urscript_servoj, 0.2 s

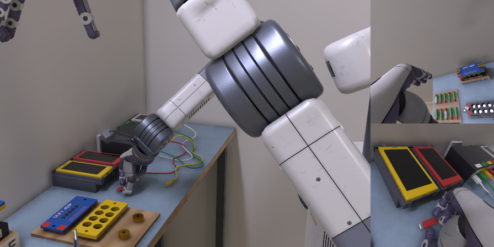R joints -18 129 -2 119 69 -59 133, 488 -475 799, 24 6 -97, 26 -97 0, 12, tips 17 28 106, 17 66 108, 7 43 75, -10 40 66, -21 39 59. L joints 143 -13 -85 21 94 -105 35, 529 -50 1260, 0 0 -100, -100 0 0, 96, tips 15 12 123, 21 -106 124, 4 -106 125, -13 -107 122, -28 -104 102. Torso joints 467. Base. Camera 364 593 1337, -3 -95 -32, -100 4 0
servoj([-0.3115, 2.2574, -0.0431, 2.0777, 1.2124, -1.0242, 2.3228]) # right
rq_move(224) # right
set_thumb([0.017, 0.028, 0.106]) # right
set_index([0.017, 0.066, 0.108]) # right
set_middle([0.007, 0.043, 0.075]) # right
set_ring([-0.010, 0.040, 0.066]) # right
set_little([-0.021, 0.039, 0.059]) # right
servoj([2.4966, -0.2334, -1.4825, 0.3601, 1.6477, -1.8332, 0.6166]) # left
rq_move(0) # left
set_thumb([0.015, 0.012, 0.123]) # left
set_index([0.021, -0.106, 0.124]) # left
set_middle([0.004, -0.106, 0.125]) # left
set_ring([-0.013, -0.107, 0.122]) # left
set_little([-0.028, -0.104, 0.102]) # left
set_torso([0.467])
set_base([0.000, 0.000, 0.0000])

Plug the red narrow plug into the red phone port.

servoj([-0.2771, 2.2386, -0.0816, 2.1087, 1.1732, -0.9940, 2.2669]) # right
set_index([0.017, 0.066, 0.107]) # right
set_middle([0.006, 0.043, 0.075]) # right
set_little([-0.022, 0.040, 0.059]) # right
set_base([0.000, 0.000, 0.0005])
